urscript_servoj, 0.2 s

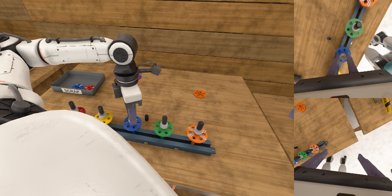R joints 117 15 -98 71 -65 98 -124, 503 -70 293, 0 0 -100, 0 -100 0, 128. L joints 47 88 -42 135 93 -94 -155, 296 345 123, 0 0 -100, -38 -93 0, 27. Torso joints 339. Base. Head 49 42. Camera 125 63 515, 49 56 -67, 75 -66 0
servoj([2.0479, 0.2681, -1.7102, 1.2419, -1.1337, 1.7103, -2.1692]) # right
rq_move(0) # right
servoj([0.8188, 1.5387, -0.7360, 2.3646, 1.6167, -1.6423, -2.7115]) # left
rq_move(202) # left
set_torso([0.339])
set_base([0.000, 0.000, 0.0000])
set_head([0.8545, 0.7326])

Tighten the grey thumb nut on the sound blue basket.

servoj([0.8148, 1.5372, -0.7306, 2.3645, 1.6172, -1.6446, -2.9296]) # left
rq_move(172) # left
set_base([0.000, 0.000, -0.0003])
